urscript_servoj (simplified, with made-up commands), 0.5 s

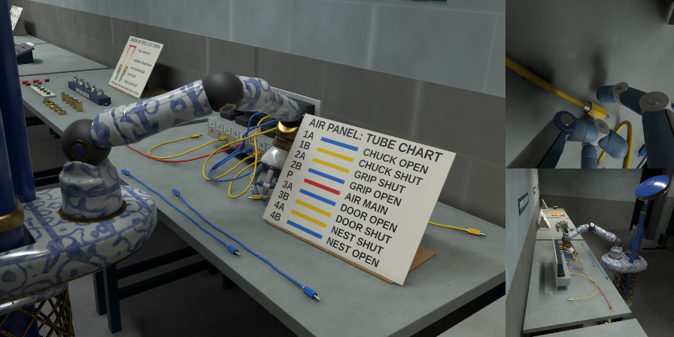R joints 38 65 53 75 -43 86 -142, 523 -85 11, -39 3 -92, -87 34 37, 36, tips 0 28 102, 21 5 141, -24 13 144. Torso joints 522. Base. Camera -311 -1139 609, 56 75 -36, 80 -60 2
servoj([0.6662, 1.1297, 0.9318, 1.3140, -0.7589, 1.5095, -2.4791])
rq_move(191)
set_thumb([0.000, 0.028, 0.102])
set_index([0.021, 0.005, 0.141])
set_middle([-0.024, 0.013, 0.144])
set_torso([0.522])
set_base([0.000, 0.000, 0.0000])

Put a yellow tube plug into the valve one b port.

servoj([0.6652, 1.1307, 0.9316, 1.3113, -0.7592, 1.5111, -2.4802])
rq_move(211)
set_thumb([0.000, 0.029, 0.102])
set_index([0.018, 0.007, 0.145])
set_middle([-0.010, 0.005, 0.147])
